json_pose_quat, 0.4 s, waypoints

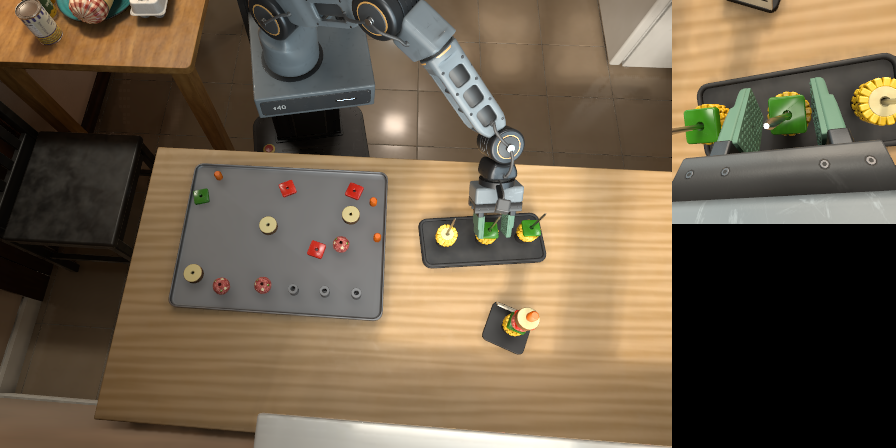R 587 385 931, 71 -5 -71, -8 -100 0, 46. Camera 882 50 1865, -35 1 -94, 12 99 -4
{"arm": {"position": [0.587, 0.385, 0.931], "rotation": [0.012, 0.923, -0.036, 0.383], "gripper": 0.046}}

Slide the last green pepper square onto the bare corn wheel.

{"arm": {"position": [0.586, 0.384, 0.955], "rotation": [0.012, 0.923, -0.035, 0.383], "gripper": 0.047}}
